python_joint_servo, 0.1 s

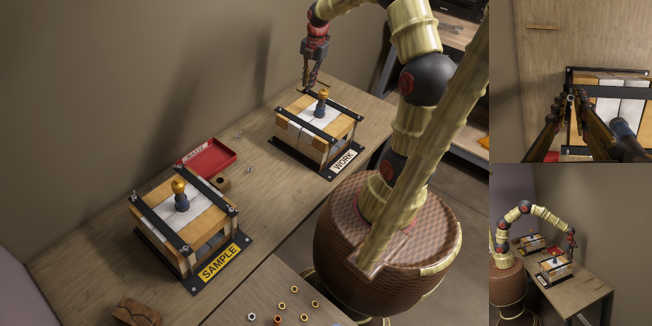R joints 27 15 30 82 1 53 -127, 570 -270 197, 0 1 -100, -99 -16 0, 14. Torso joints 276. Base. Camera -110 685 981, 50 -45 -74, -67 -74 0
arm.servo_j([0.470, 0.258, 0.526, 1.432, 0.012, 0.926, -2.211])
arm.gripper.move(0.014)
torso.move(0.276)
base.move(0.000, 0.000, 0.000)

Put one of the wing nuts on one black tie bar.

arm.servo_j([0.474, 0.261, 0.530, 1.432, 0.008, 0.910, -2.213])
arm.gripper.move(0.007)
base.move(0.000, 0.000, 0.001)
